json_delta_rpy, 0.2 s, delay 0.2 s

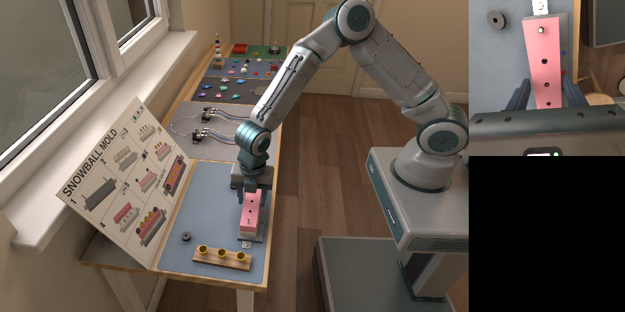R 559 105 60, 0 0 -100, -99 12 0, 53. Base. Camera 556 713 740, 6 -76 -64, -100 -6 -3

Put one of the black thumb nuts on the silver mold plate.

{"arm": {"position": {"x": 11.0, "y": -20.2, "z": 10.0}, "rotation": {"roll": -0.1, "pitch": -0.1, "yaw": 7.3}, "grip": 0.43}}
